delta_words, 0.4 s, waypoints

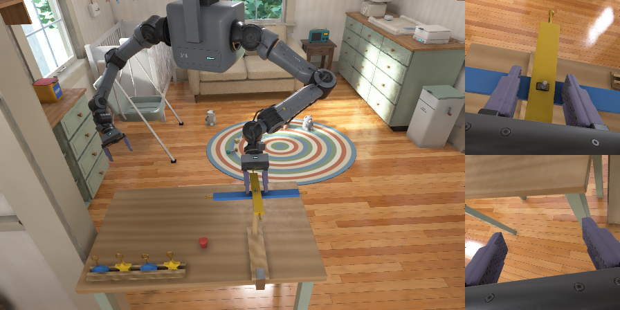R -574 833 1190, 49 60 -64, -87 30 -39, 94. L 64 696 762, 3 63 -77, -100 0 -4, 52. Base. Camera 937, -2 58 81, 100 3 0

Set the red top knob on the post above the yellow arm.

R right 0 L right 1 up 55 away 10 B500500500
